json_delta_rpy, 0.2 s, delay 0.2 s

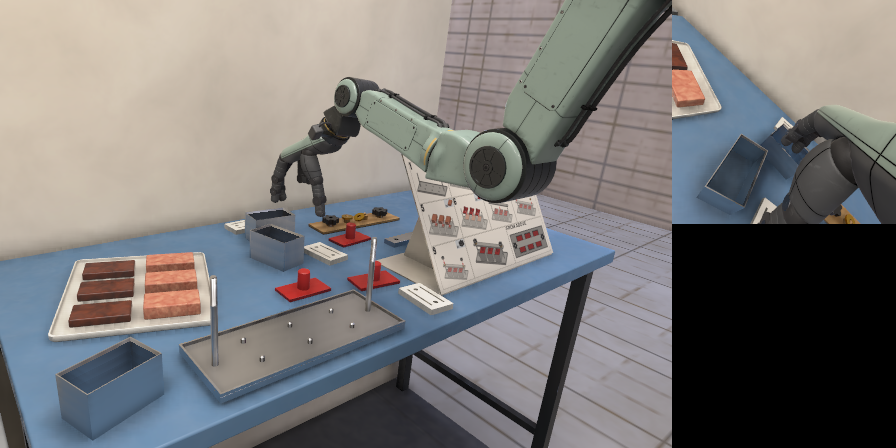R 694 -33 131, 1 0 -100, 100 7 1, 107, tips 19 -7 149, 30 119 150, 8 119 150, -13 48 80. Base. Camera -82 647 448, 66 -68 -33, -70 -71 6

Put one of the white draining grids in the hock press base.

{"arm": {"position": {"x": -10.9, "y": -19.9, "z": -24.4}, "rotation": {"roll": -2.2, "pitch": 0.0, "yaw": -1.8}}}
